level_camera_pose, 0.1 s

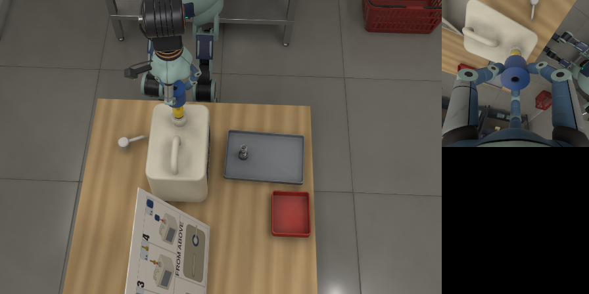R -112 1002 651, 0 100 0, 13 0 99, 44, tips 0 -30 146, 26 15 146, -25 15 146. Camera 1310, 0 89 45, 100 1 0
R472750413500600500513500599044t500500500i500500500m500500500

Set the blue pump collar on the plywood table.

R472745413500600501513500599029t500507498i490493496m509494497
